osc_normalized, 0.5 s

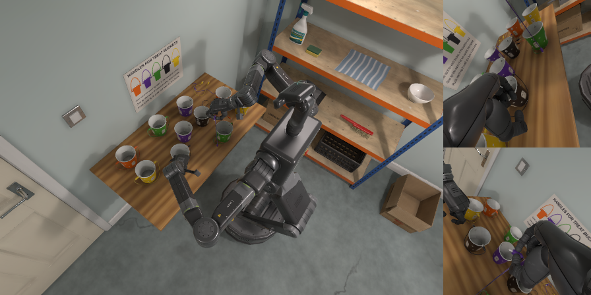R 361 93 1148, 18 10 -98, 85 49 20, 0, tips 18 36 106, 19 54 108, 6 45 62, -10 43 56, -22 42 51. L 360 325 962, 2 -5 -100, -47 88 -5, 12, tips 17 -28 106, 17 -66 108, 7 -43 74, -10 -40 66, -21 -39 60. Base. Camera -79 730 2143, 26 -45 -85, -80 -60 7

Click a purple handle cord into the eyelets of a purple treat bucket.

[0.124, 0.207, -0.001, 0.000, 0.000, 0.000, 1.00, 0.000, 0.000, 0.000, 0.000, 0.000, 0.000, 0.000, 0.000, 0.000, 0.000, 0.000, 0.000, 0.000, 0.000, 0.000, 0.000, 0.000, 0.000, 0.000, 0.000, 0.000, 0.76, 0.000, 0.000, 0.000, 0.000, 0.000, 0.000, 0.000, 0.000, 0.000, 0.000, 0.000, 0.000, 0.000, 0.000, 0.000, 0.000, 0.000, 0.000]
